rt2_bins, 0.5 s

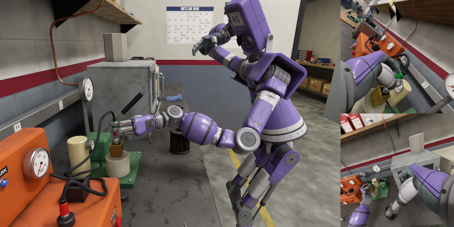R 316 -26 1349, 27 71 -65, 95 -32 4, 96, tips 15 -12 123, 21 106 124, 4 106 125, -13 107 122. L 688 380 1101, 97 -13 -18, -15 -98 -12, 15, tips 16 -31 124, 24 -62 126, 6 -61 124, -10 -43 56. Camera 490 1111 1388, 0 -95 -31, -100 0 0

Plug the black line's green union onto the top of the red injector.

0 128 128 128 128 128 128 0 128 128 128 128 128 128 128 128 128 128 128 128 128 125 119 128 128 128 255 128 128 128 128 128 128 128 128 128 128 128 128
